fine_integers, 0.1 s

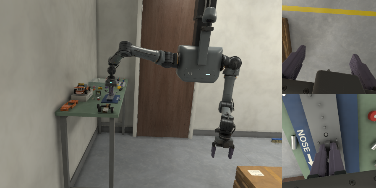R -68 -710 901, 0 0 -100, 9 -100 0, 9. L 450 108 683, 0 0 -100, 0 -100 0, 94. Base. Camera 1533 -353 1325, -97 -6 -25, -7 100 5
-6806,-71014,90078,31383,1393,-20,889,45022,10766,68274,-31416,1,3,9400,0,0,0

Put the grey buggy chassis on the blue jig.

-6809,-71012,89829,31379,1394,9,0,45039,10787,68274,-31416,1,0,9400,17,18,6
